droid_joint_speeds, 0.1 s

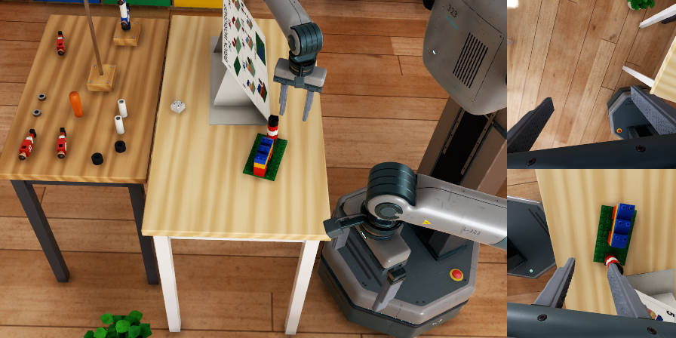R joints 77 49 -94 135 -106 87 39, 426 -211 179, 1 0 -100, 73 -68 1, 54. L joints 106 52 -95 90 100 -98 39, 635 370 403, 0 0 -100, 0 -100 0, 128. Torso joints 761. Base. Camera 1077 725 1365, -31 -53 -79, -89 44 5

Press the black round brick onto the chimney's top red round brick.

[-0.05, -0.03, -0.09, -0.04, -0.11, -0.06, 0.01, 0.58, 0.00, 0.00, 0.00, 0.00, 0.00, 0.00, 0.00, 0.00, 0.000, 0.000, 0.000, 0.00]
